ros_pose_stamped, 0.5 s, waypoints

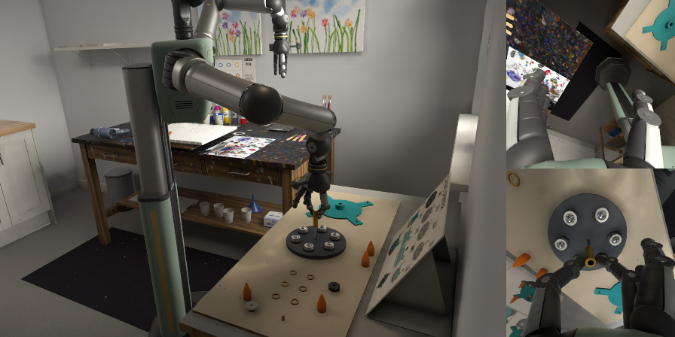R 464 -301 927, -3 4 -100, -51 86 5, 12, tips 0 -16 145, 23 80 144, 0 13 146, -23 80 144. L 425 387 1311, 0 0 -100, 0 -100 0, 126, tips 0 76 145, 23 -74 147, 0 -74 147, -23 -74 147. Base. Camera 267 -1434 1491, 0 94 -33, 100 -2 -5
right_pose: {position: {x: 0.4643, y: -0.3007, z: 0.9273}, orientation: {x: 0.262, y: -0.965, z: -0.021, w: 0.009}}
right_gripper: {position: 0.0116}
right_thumb: {thumb_x: 0.0000, thumb_y: -0.0159, thumb_z: 0.1446}
right_index: {index_x: 0.0230, index_y: 0.0805, index_z: 0.1442}
right_middle: {middle_x: 0.0000, middle_y: 0.0134, middle_z: 0.1463}
right_ring: {ring_x: -0.0230, ring_y: 0.0801, ring_z: 0.1439}
left_pose: {position: {x: 0.4254, y: 0.3871, z: 1.3108}, orientation: {x: -1.000, y: 0.000, z: 0.001, w: 0.001}}
left_gripper: {position: 0.1261}
left_thumb: {thumb_x: 0.0000, thumb_y: 0.0757, thumb_z: 0.1449}
left_index: {index_x: 0.0230, index_y: -0.0741, index_z: 0.1465}
left_middle: {middle_x: 0.0000, middle_y: -0.0741, middle_z: 0.1465}
left_ring: {ring_x: -0.0230, ring_y: -0.0741, ring_z: 0.1465}
base: {forward: 0.0000, left: 0.0000, turn_left: 0.000}

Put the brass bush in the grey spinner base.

right_pose: {position: {x: 0.4649, y: -0.3000, z: 0.8803}, orientation: {x: 0.263, y: -0.965, z: -0.021, w: 0.009}}
right_gripper: {position: 0.0000}
right_thumb: {thumb_x: 0.0000, thumb_y: -0.0081, thumb_z: 0.1417}
right_index: {index_x: 0.0230, index_y: 0.0801, index_z: 0.1444}
right_middle: {middle_x: 0.0000, middle_y: 0.0022, middle_z: 0.1412}
right_ring: {ring_x: -0.0230, ring_y: 0.0798, ring_z: 0.1445}
left_pose: {position: {x: 0.4255, y: 0.3874, z: 1.3107}, orientation: {x: -1.000, y: 0.000, z: 0.002, w: 0.001}}
base: {forward: -0.0001, left: 0.0001, turn_left: 0.000}
